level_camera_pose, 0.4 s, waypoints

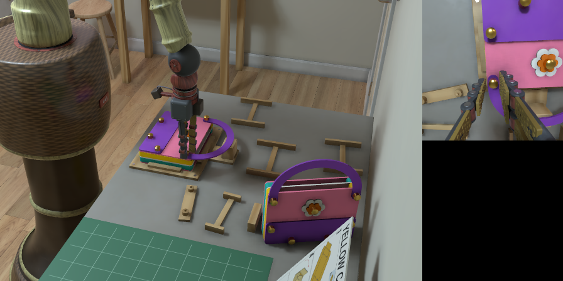R -70 892 1240, -1 100 1, 29 -1 96, 25. Base. Camera 973, 0 57 82, 100 0 0
R483723560499600501529499596025 B500500500

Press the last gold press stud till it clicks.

R483721560499600501529500596025
